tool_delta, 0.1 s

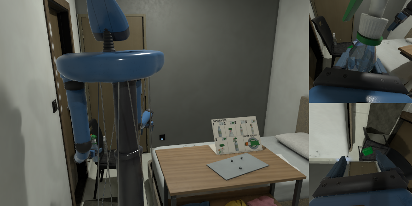R -94 811 1917, -14 94 31, -91 0 -42, 88. L -482 832 1634, 34 18 92, 94 1 -35, 56. Base. Camera 1735, -1 27 96, 100 2 0

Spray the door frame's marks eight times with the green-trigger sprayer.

R499500501500500500500 L500499501500500500489 B531478517
